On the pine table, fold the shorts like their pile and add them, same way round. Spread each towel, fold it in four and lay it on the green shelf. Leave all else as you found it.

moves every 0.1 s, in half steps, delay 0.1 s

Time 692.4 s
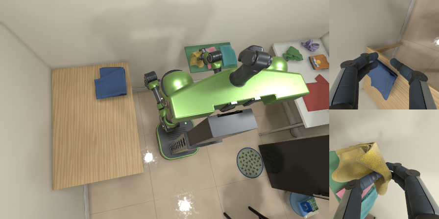C572 R600793464481550585489413549003t500491642i512509646m488512647e636785352 L493827411479579557527561426026t500522646i512479646m488479646e534783314

hold
hold
hold
hold
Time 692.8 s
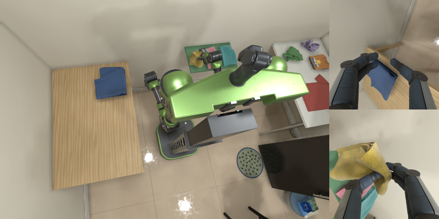C572 R600793465481550585489413549003t500491642i512509646m488512647e636785352 L492828412479579557527561426026t500522646i512479646m488479646e535783315

hold
hold
hold
hold
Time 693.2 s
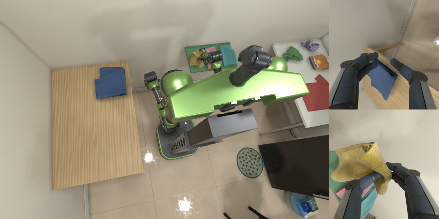C572 R600793464481550585489413549003t500491642i512509646m488512647e636785352 L493827411479579558527561426026t500522646i512479646m488479646e535783314

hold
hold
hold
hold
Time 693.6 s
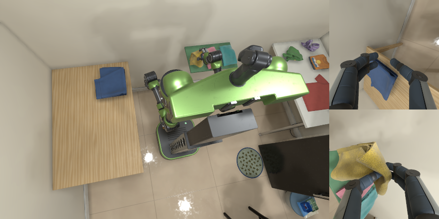C572 R600793464481550585489413549003t500491642i512509646m488512647e636785352 L492828412479579558527561426026t500522646i512479646m488479646e535783314

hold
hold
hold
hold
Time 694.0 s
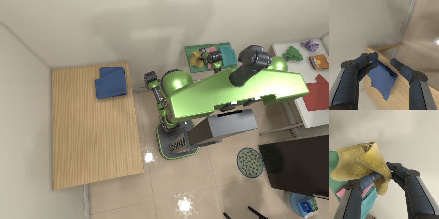C572 R600793464481550585489413549003t500491642i512509646m488512647e636785352 L493828411479579558527561426026t500522646i512479646m488479646e535783314

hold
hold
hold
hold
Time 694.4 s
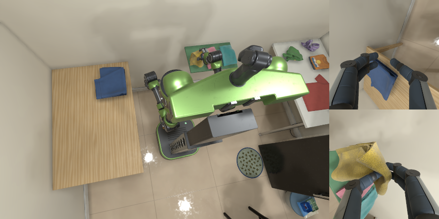C572 R600793464481550585489413549003t500491642i512509646m488512647e636785352 L492828412479579558527561426026t500522646i512479646m488479646e535783314

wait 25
R501498496
R507498481
R514500463498502500500
R520502450
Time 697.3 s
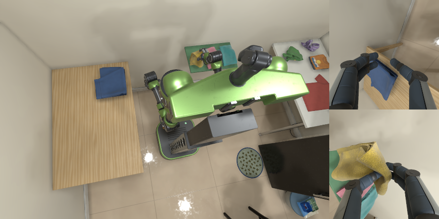C572 R600793463481550585489413549003t500491642i512509646m488512647e636785351 L492828412479579557527561426026t500522646i512479646m488479646e535783314

R523504443498504500500
R523506443498504500500
R521508446498504498500
R520512450496504499500
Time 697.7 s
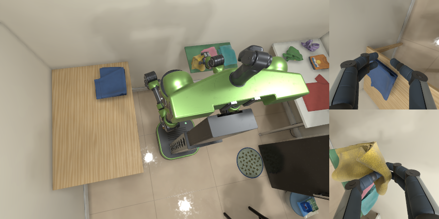C572 R603793455482551584490414550003t500491642i512509646m488512647e639784344 L493827411479579558527561426026t500522646i512479646m488479646e535783314

R519516454
R518520460496504499500
R518526464494502499500
R517540469494502499500
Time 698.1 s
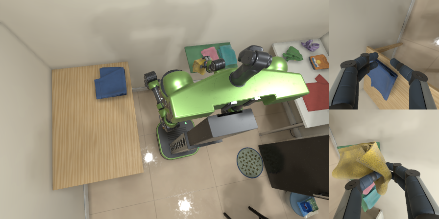C572 R606796449484553584490415552003t500491642i512509646m488512647e642783336 L492828412479579558527561426026t500522646i512479646m488479646e535783315

R516554473492502499500
R512560478492500499500
R512556486489500498500
R506542501489500498500
